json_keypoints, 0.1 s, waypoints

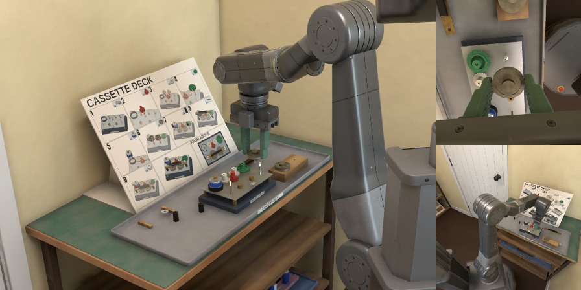R 474 176 913, 0 0 -100, -66 -75 0, 41. Base. Camera -882 353 1531, 91 -6 -40, -8 -100 -4
{"arm": {"points": [474.1, 176.5, 1032.9, 494.5, 199.2, 912.9, 454.2, 153.5, 912.9]}, "base": [0.0, 0.0, 0.000]}

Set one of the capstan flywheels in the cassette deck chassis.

{"arm": {"points": [465.3, 185.3, 1024.4, 483.9, 206.0, 904.5, 448.0, 165.0, 904.2]}, "base": [-0.1, 0.0, 0.000]}
